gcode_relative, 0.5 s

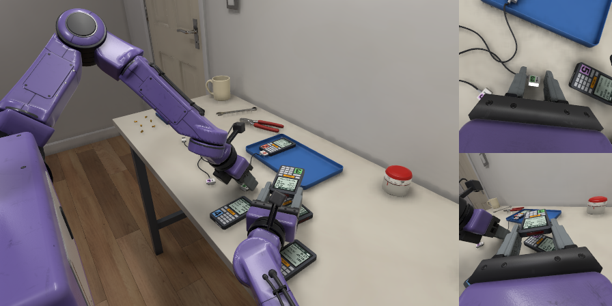R 546 60 863, 81 59 0, 59 -81 0, 59. L 552 214 802, 56 11 -82, 20 -98 0, 37. Camera 154 -362 1299, 45 74 -50, 84 -54 -4

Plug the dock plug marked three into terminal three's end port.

T1 G91 G1 X0.0 Y0.0 Z0.0 A0.0 B0.0 C0.0 S49.2
T2 G91 G1 X0.5 Y-0.1 Z-0.3 A0.0 B0.0 C0.0 S0.0
